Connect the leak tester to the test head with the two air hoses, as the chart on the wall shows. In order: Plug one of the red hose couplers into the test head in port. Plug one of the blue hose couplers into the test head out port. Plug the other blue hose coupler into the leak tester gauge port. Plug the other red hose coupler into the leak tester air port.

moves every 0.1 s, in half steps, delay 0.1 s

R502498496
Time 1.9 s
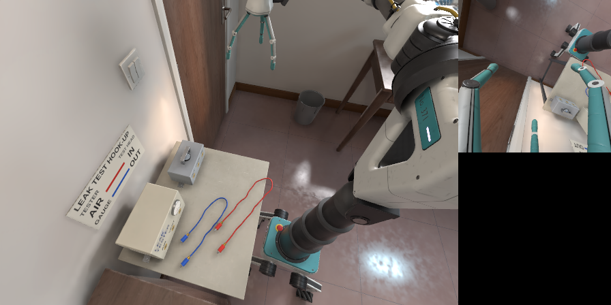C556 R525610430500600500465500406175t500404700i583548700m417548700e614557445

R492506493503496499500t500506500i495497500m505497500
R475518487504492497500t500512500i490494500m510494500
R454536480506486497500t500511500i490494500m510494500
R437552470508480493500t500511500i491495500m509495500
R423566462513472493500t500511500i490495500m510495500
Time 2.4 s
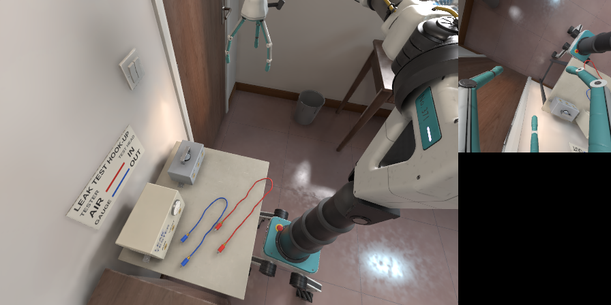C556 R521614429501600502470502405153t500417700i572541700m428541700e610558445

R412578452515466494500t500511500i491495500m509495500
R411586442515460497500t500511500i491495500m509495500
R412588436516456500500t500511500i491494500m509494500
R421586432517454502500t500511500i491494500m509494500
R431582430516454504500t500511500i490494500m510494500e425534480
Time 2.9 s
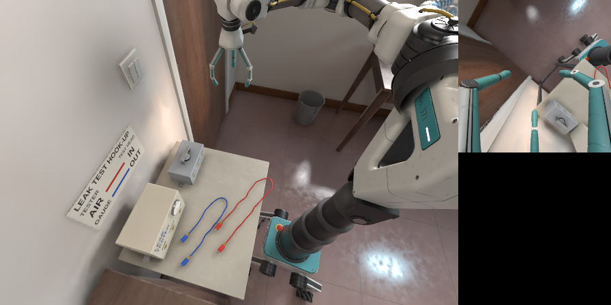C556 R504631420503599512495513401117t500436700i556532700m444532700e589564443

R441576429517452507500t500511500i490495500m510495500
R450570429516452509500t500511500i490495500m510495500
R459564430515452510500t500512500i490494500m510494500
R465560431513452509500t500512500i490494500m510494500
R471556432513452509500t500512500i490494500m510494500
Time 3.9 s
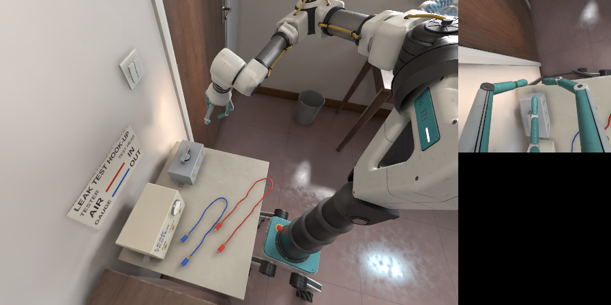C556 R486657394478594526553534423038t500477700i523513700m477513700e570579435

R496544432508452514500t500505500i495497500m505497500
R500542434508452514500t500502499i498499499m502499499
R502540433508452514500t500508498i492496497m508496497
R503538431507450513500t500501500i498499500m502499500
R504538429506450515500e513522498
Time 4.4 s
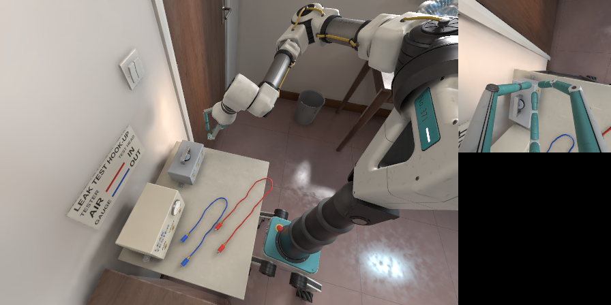C556 R484665381461590522572544447013t500488698i511507698m489507698e570586433

R507538429506450515500
R512536427506452515500
R515536426504452514500
R515536426504452514500
R517534427504450514500
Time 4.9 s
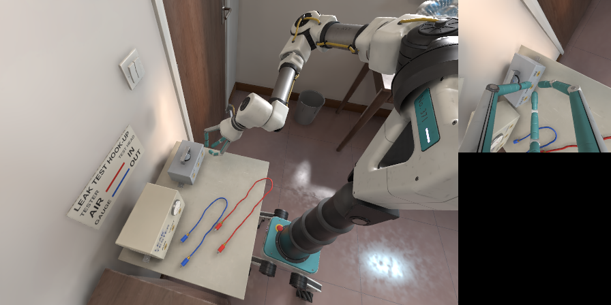C556 R485673366448585510581553475018t500485700i513508700m487508700e571591432

R519534424502450513500
R521534423502450513500
R523534419501450514500
R526532419501450514500
R530532416500450513500
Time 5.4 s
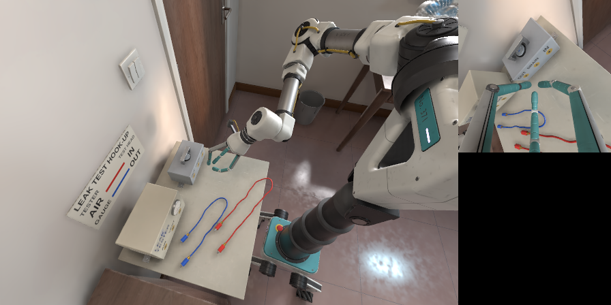C556 R488680349440579492579561504018t500485700i513508700m487508700e574596431

R531530414499450511500
R534532412499452511500
R534530409499452511500
R536528408499452511500
R537526411499454511500
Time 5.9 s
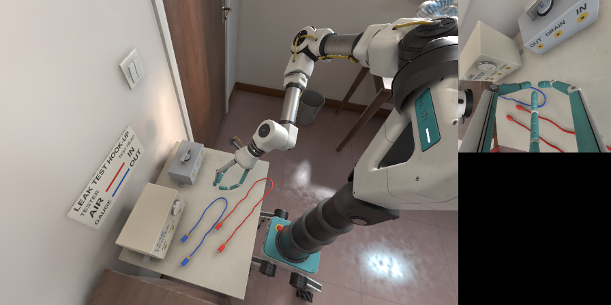C556 R495686331440574471568567529018t500485700i513508700m487508700e574601429

R537524415498458508500
R535522423498462508500
R531518430497468505500
R530516437497472505500
R525512445498476504500
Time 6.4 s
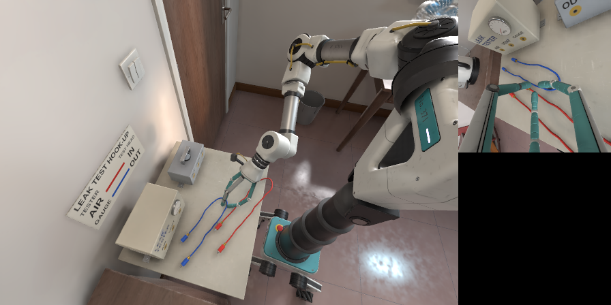C556 R502691314446571454554571545018t500485700i513508700m487508700e571605425

R522508455498480504500
R515504467499486502500
hold
R506500489
hold
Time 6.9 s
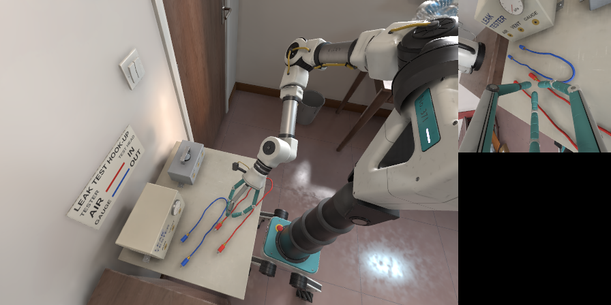C556 R506692307451569448548572550018t500485700i513508700m487508700e569607423

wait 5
R500498496
hold
hold
hold
R500498496t500501500i499500500m501500500
R490508490t500503499i497498499m503498499
R478518481t500509497i489493496m511493496
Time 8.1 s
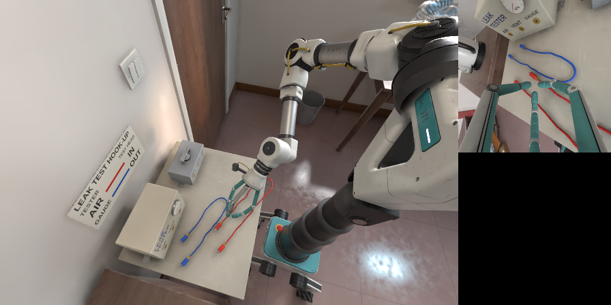C556 R506692306451569448548572550017t500485700i513508700m487508700e568607422

R469526477t500502499i497498499m503498499
R466528475500502500500t500507498i491495497m509495497
R468528476t500496502i505503502m495503502
R476526478
R483522482
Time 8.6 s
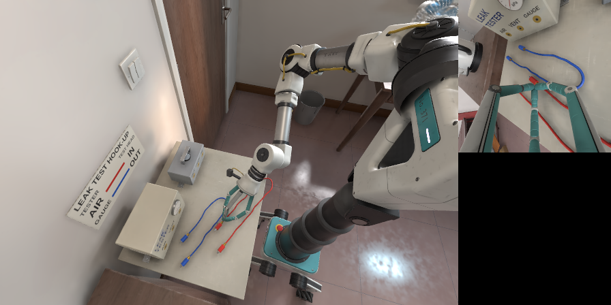C556 R500697302450569448548572550002t500492698i506503697m494503697e564611418

R489518487
R492512489
hold
hold
hold
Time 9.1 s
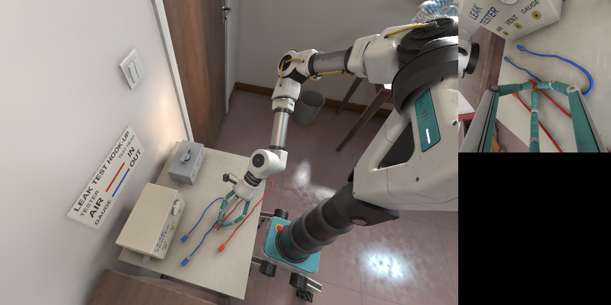C556 R497701300450569448548572550012t500488699i511506699m489506699e562614414

hold
R501500498
R505500496
R506502494
R509502491
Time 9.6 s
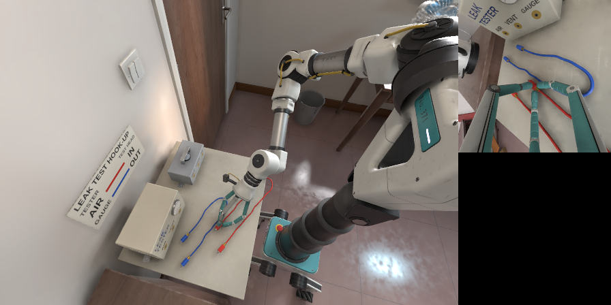C556 R497701300450569448548572550012t500488699i511506699m489506699e562614414

R507502490
R507502492
hold
hold
hold
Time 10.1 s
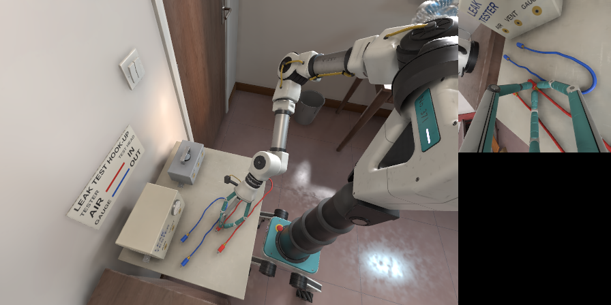C556 R499702299450569448548572550012t500487699i511506699m489506699e563615414

Ri492496499m508496499
Ri492497499
Ri492498499m507496499
Ri489498498m510496497
Ri488498497m512496496
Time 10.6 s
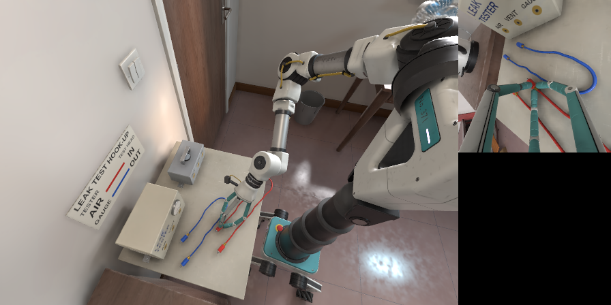C556 R499702299450569448548572550009t500487700i509504700m492503700e563615414

Ri486497495m514497495
hold
hold
hold
R501486498
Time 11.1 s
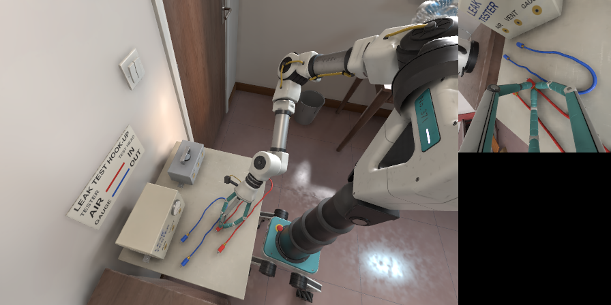C556 R499702299450569448548572550008t500487700i508504700m492502699e563615414

R501474498
R500460500502504501500i494498497m506499498
R504450502500508500500i490496496m510498497
R503440515499514502500i487496495m513498495
R503436531499520502500i486497495m515499495
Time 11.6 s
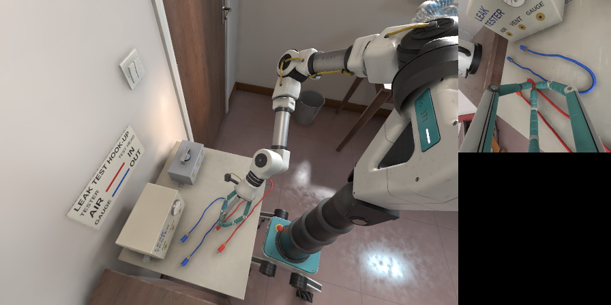C556 R499697299449569449549572549008t500487700i509503700m492502699e562613415

R504444555499526502500i485499495m516500495
R504456573498532504500i485500495m516501495
R504474589498538504500
R504486598498542504500
R505494600500546504500
